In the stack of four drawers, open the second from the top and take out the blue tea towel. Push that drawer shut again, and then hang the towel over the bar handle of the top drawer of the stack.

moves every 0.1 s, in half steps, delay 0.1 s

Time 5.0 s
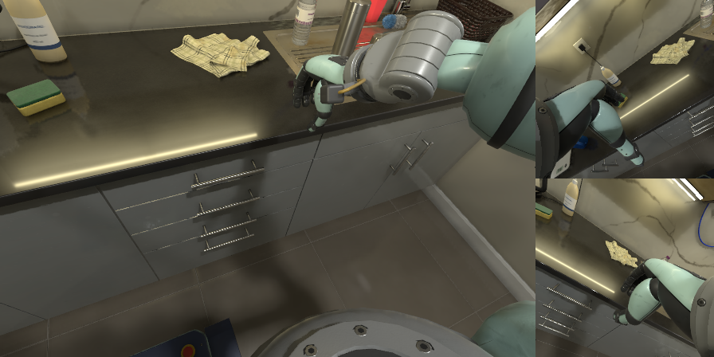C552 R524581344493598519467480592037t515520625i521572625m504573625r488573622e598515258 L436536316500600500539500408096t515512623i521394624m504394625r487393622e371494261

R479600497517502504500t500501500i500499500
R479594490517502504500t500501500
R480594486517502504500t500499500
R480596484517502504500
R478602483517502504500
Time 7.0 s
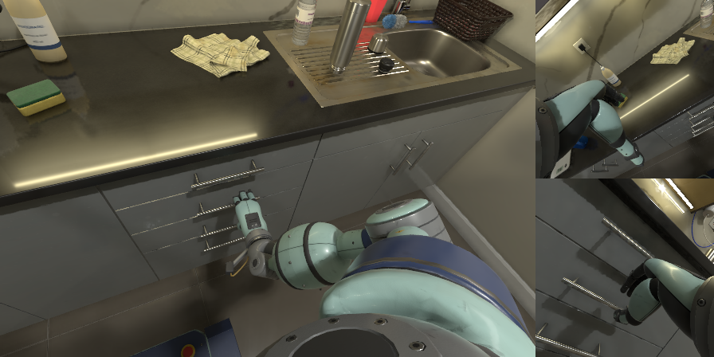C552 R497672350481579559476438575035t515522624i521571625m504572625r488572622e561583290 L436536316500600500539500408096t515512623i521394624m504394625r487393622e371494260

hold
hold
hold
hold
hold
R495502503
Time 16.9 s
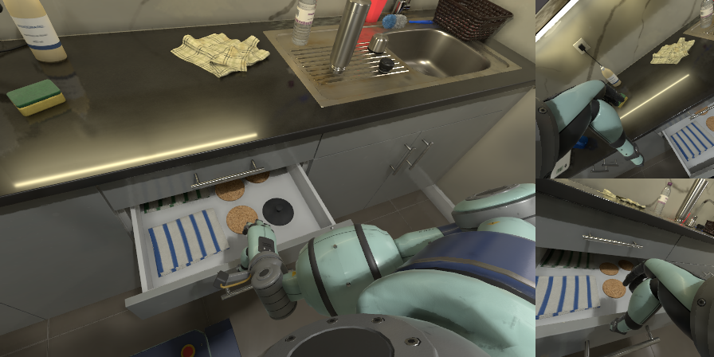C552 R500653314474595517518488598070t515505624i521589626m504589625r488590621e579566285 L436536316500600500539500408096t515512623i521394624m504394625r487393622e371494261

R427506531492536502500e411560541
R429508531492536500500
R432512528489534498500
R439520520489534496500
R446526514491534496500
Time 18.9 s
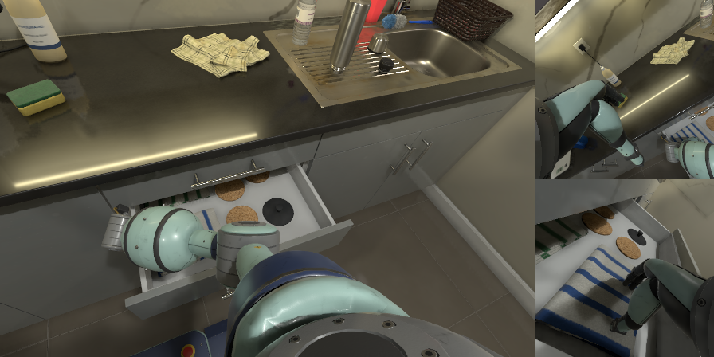C552 R459687327500600500591500542070t515505624i521589626m504589625r488590621e506600288 L436536316500600500539500408096t515512623i521394624m504394625r487393622e371494261

hold
R502500498
R502502498t500501500r500499500
R502504498t500503500i500497500m500497500r500497500
R502504498t500506500i500498500m500499500r500494500
R502504498t500502500i500499500m500499500r500498500
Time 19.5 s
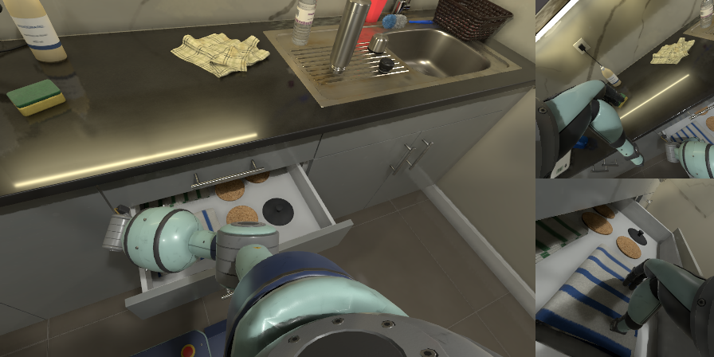C552 R459688327500600500591500542067t515506624i521588626m504588625r488588621e505600288 L436536316500600500539500408096t515512623i521394624m504394625r487393622e371494261

R501504496t500503500i500499500m500499500r500499500
Rt501509500i500495500m500497500r500497500
Rt501514500i500492500m500495500
R502504498t501517499i500490500m500494500r500496500
Rt501516498i500489499m500493500r500496500
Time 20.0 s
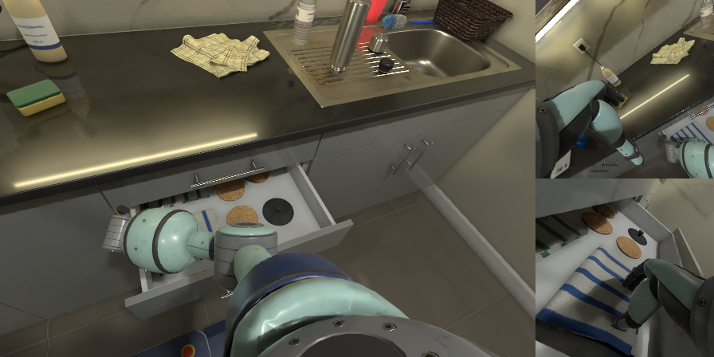C552 R459688327500600500591500542055t515515624i521584625m504585625r488583621e505600288 L436536316500600500539500408096t515512623i521394624m504394625r487393622e371494261

Rt501515498i500489499m500492500r500494500
Rt500507499m500493500r500493500
Ri500494500m500495500r500492500
Rt500499500m500496500r500493500
Rt500498500i500497500r500496500
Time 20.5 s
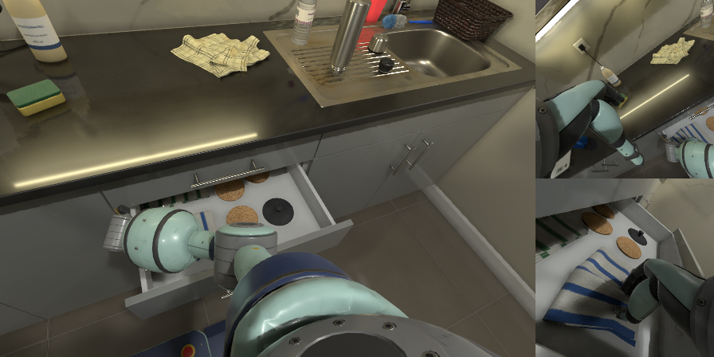C552 R459688327500600500591500542030t516529623i521574625m504575624r488573621e505600288 L436536316500600500539500408096t515512623i521394624m504394625r487393622e371494261

Rt499493502i500501501m500501501r499500500
Ri500499501m500499501r500502500
R501504494t500500501i500498500m500500501r500499500
Rt501509498i500494499m500497500r500496500
Rt501511497i500493498m500497499
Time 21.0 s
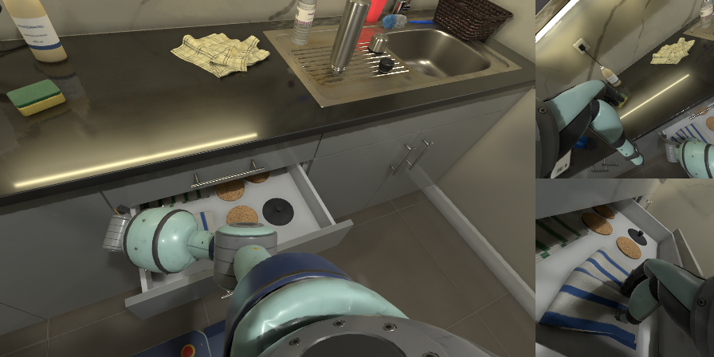C552 R459688327500600500591500542034t515524624i521573626m504573625r488572621e505600288 L436536316500600500539500408096t515512623i521394624m504394625r487393622e371494261

R501504496t501514496i500491498m500496499r500497500
Rt501511498i500492499m500497500
Rm500497500r500498500
R501502496t500505499i500494499m500497500r500498500
R501504496t500505499i500494499m500497500r500497500
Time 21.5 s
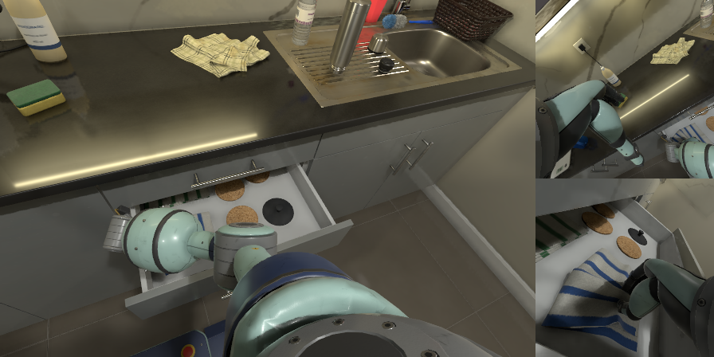C552 R459688327500600500591500542010t516540621i521564624m504567624r488566621e505600288 L436536316500600500539500408096t515512623i521394624m504394625r487393622e371494261

Rt500505498i500494499m500497500r500497500
Rt500505498m500497500r500497500
Rt500506498i499495499m500497500
Rr500498500
Ri500494499
Rt500506498m500497500r500498500
Rt500507498
Ri500494498r500498500
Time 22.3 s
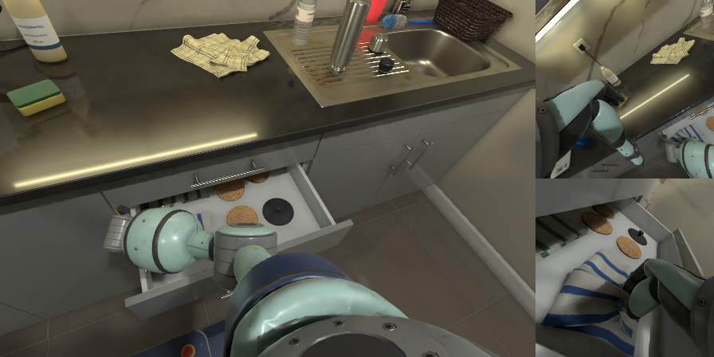C552 R459688327500600500591500542007t516541622i521561624m504563624r487561622e505600288 L436536316500600500539500408096t515512623i521394624m504394625r487393622e371494261

Ri499493498m500497499
Rt500508497r500498500
hold
R502496498500500500500
R502494498
R501492496
R501482496m500498500
R503472497500498502500
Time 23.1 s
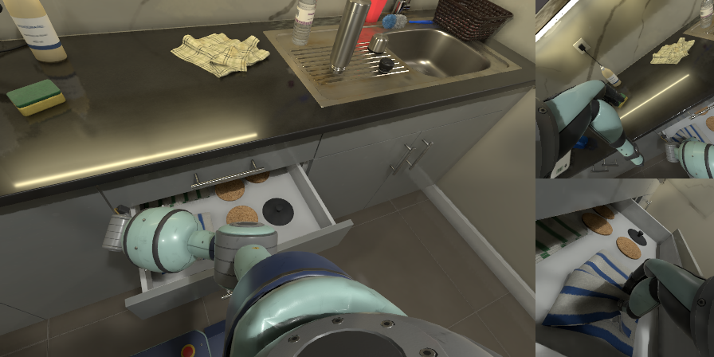C552 R459687327500600500591500542005t516541621i520560624m504562624r487560622e505600288 L436536316500600500539500408096t515512623i521394624m504394625r487393622e371494261

R506462499
R509458496500496502500t501508497i500494498r500498500
R512462497500494502500m500498499
R510472498
R505482497502498500500
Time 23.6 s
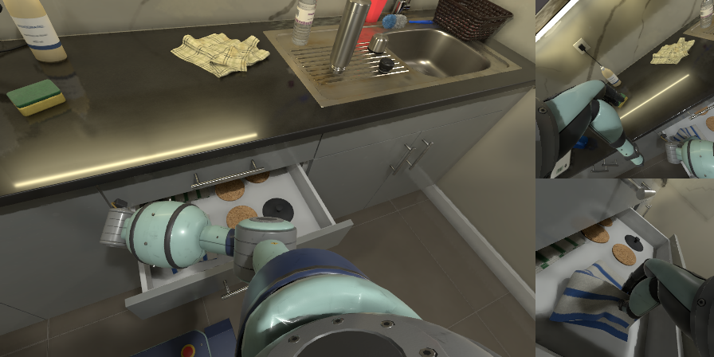C552 R461678327499600501589501545004t516541622i520560624m504561624r487559622e514599290 L436536316500600500539500408096t515512623i521394624m504394625r487393622e371494261

R503490497
hold
hold
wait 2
R512480497502492502500t501509497i500493498
R524460497507484503500t501510497
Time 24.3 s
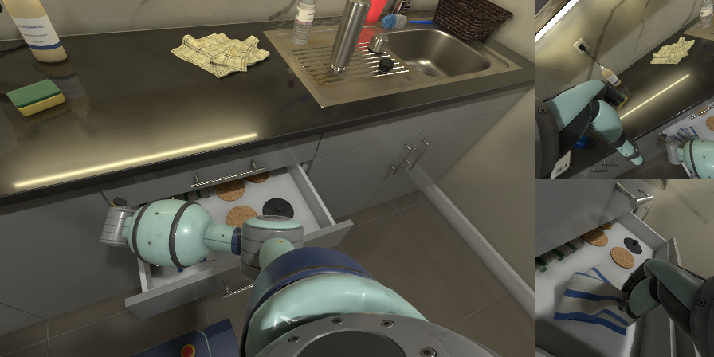C552 R462676327499600501589501546004t516541622i520560624m504560624r487559622e517599291 L436536316500600500539500408096t515512623i521394624m504394625r487393622e371494261

R537442493511478502500e556478522
R543430492511474502500i500492498m500498500e569470525
R552424494511470502500t500510496r500498500e580462525
R558424495509468502500t500511496i500491497m500497499
R567422499509466502500
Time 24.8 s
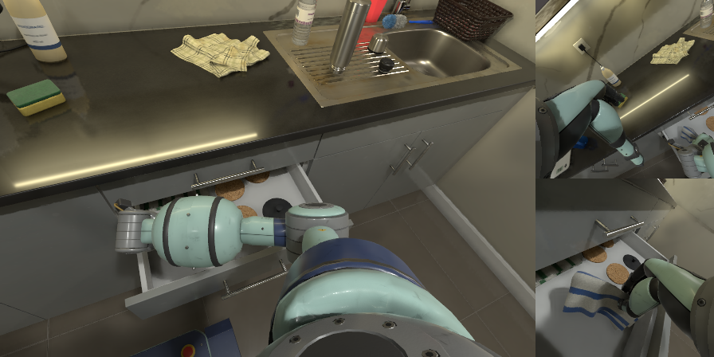C552 R473659326495599510576497565004t517542622i521560625m504560624r487559622e540590296 L436536316500600500539500408096t515512623i521394624m504394625r487393622e371494261

R574424500507464503500r500498499
R576426499505464503500i499491497
R576428499502464502500m500497499e598414498
R579430496504464501500e598406488
R580436492504464501500
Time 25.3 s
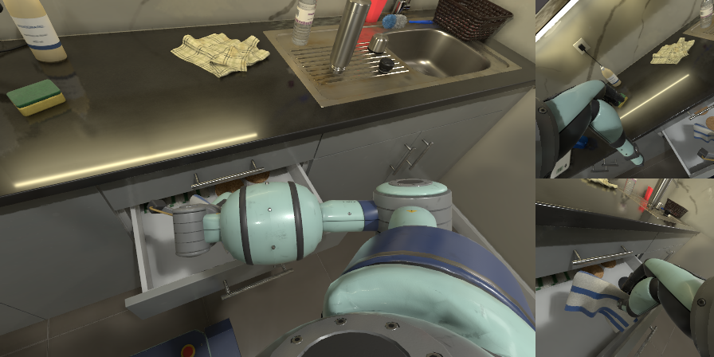C552 R493638326489599512550495587003t517542622i520560625m504559624r487558622e570568293 L436535316500600500539500408096t515512623i521394624m504394625r487393622e371494261

R585452478504464499500
R590468463503466497500
R591488448501468496500
R589502441501470494500
R588510437503470493500
